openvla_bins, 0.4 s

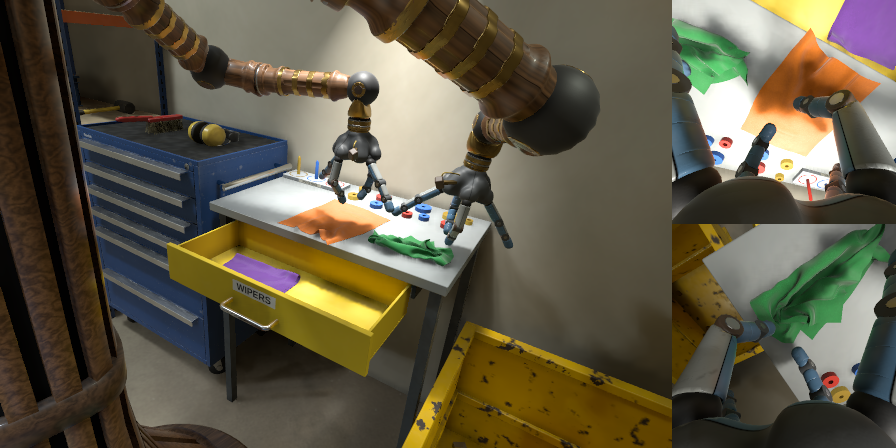R 290 24 1025, -22 88 43, 20 -39 90, 42, tips 0 -31 179, 145 0 158, 0 30 179, -146 0 157. L 45 -78 1105, -8 91 42, -79 20 -58, 43, tips 0 32 179, 146 0 157, 0 -31 179, -143 0 160. Base. Camera 1342, 8 -91 -41

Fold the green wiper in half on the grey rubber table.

131 140 132 128 123 126 55 128 128 128 128 128 128 128 128 128 128 128 128 128 128 128 128 128 128 57 128 128 128 128 128 128 128 128 128 128 128 128 128 128 128
